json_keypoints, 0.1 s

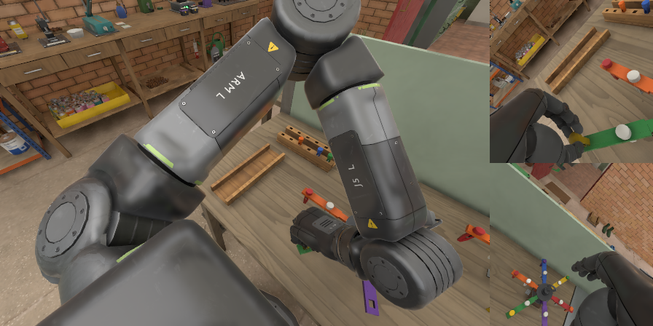R 415 -287 509, 0 0 -100, 100 0 0, 96, tips 15 -12 123, 21 106 124, 4 106 125, -13 107 122, -28 104 102. L 265 68 147, -2 0 -100, -25 -97 0, 9, tips 15 -34 124, 24 -56 125, 6 -60 126, -10 -43 56, -22 -42 51. Base. Head 45 48. Camera 58 53 588, 45 47 -75, 71 -71 -2
{"right": {"points": [415.1, -287.3, 629.5, 357.3, -287.4, 509.4, 473.3, -287.5, 509.6], "thumb": [15.0, -12.0, 123.1], "index": [21.1, 105.6, 124.2], "middle": [4.0, 106.3, 125.3], "ring": [-12.5, 106.7, 121.6], "little": [-28.1, 104.4, 102.2]}, "left": {"points": [267.1, 68.1, 266.9, 261.2, 54.5, 147.0, 268.4, 82.4, 146.9], "thumb": [14.8, -34.3, 124.2], "index": [24.5, -56.0, 125.0], "middle": [6.3, -60.2, 125.7], "ring": [-9.8, -42.5, 55.8], "little": [-21.7, -41.6, 51.2]}, "base": [0.0, 0.0, 0.000], "head": [0.786, 0.839]}

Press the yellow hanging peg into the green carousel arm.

{"right": {"points": [415.0, -287.0, 629.6, 357.1, -287.1, 509.5, 473.1, -287.2, 509.7]}, "left": {"points": [266.7, 68.5, 248.2, 262.0, 59.0, 128.2, 267.0, 78.4, 128.1], "thumb": [15.9, -53.8, 117.3], "index": [22.5, -48.2, 122.0], "middle": [5.7, -48.2, 120.5], "ring": [-10.0, -42.8, 55.6], "little": [-21.2, -40.8, 51.3]}, "head": [0.784, 0.838]}
